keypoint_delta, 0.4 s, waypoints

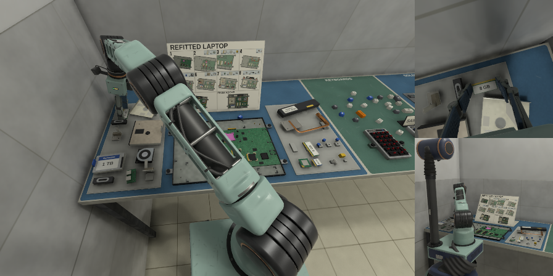R -378 521 565, -26 96 -2, -9 0 100, 65. Base. Head -6 52. Camera 1398, 0 79 62, 100 0 0

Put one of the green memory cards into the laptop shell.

R502485498501500505503500495 B500500500
